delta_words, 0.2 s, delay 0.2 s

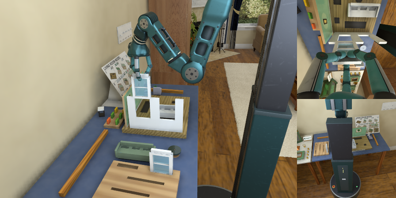R -50 323 889, 4 100 -8, 75 -8 -66, 13, tips 0 -11 148, 10 6 149, -20 11 152. Base. Camera 631, -2 44 90, 100 5 0

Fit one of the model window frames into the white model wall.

R down 18 tipaway 0 close 13t500507496i488494492m524487487 B500500500
